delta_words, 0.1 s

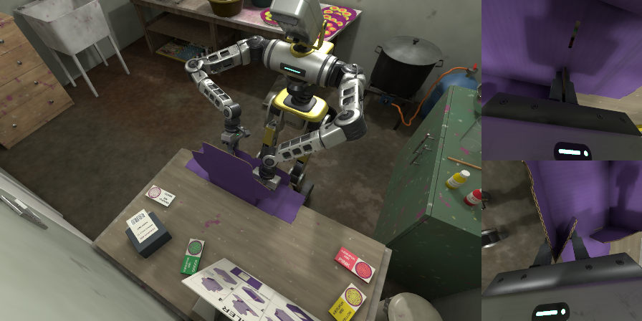R -76 898 709, -4 93 -36, -50 -33 -80, 34. L 44 934 509, -16 95 -26, 85 0 -52, 2. Base. Camera 969, -4 80 60, 100 5 0

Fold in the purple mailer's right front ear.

R right 14 down 2 near 5 tipaway 0 close 8 L right 2 down 9 tipaway 0 close 2 B500500500
